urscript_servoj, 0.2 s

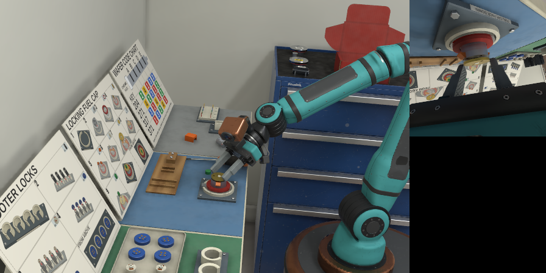R joints 0 -18 137 66 24 -81, 586 79 865, 73 36 -58, -45 89 0, 45. Camera 905 1481 1627, -17 -90 -41, -99 16 5
servoj([0.0066, -0.3136, 2.3853, 1.1526, 0.4163, -1.4110])
rq_move(151)

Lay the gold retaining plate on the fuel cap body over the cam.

servoj([0.0066, -0.3103, 2.3905, 1.1715, 0.4128, -1.4315])
rq_move(178)
